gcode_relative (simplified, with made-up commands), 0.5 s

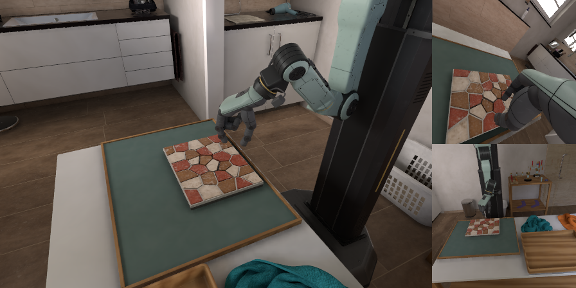R 431 8 122, 1 -1 -100, 79 -62 1, 21, tips 20 28 149, 20 84 150, 8 52 86, -13 48 78. Base. Camera 713 590 554, -30 -77 -57, -93 37 -1

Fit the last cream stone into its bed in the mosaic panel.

G91 G1 X-2.6 Y-6.2 Z2.4 A0.1 B0.1 C1.7 S20.4
M100 (middle) 0.1 -0.1 3.0
M100 (ring) 0.0 -0.1 1.1
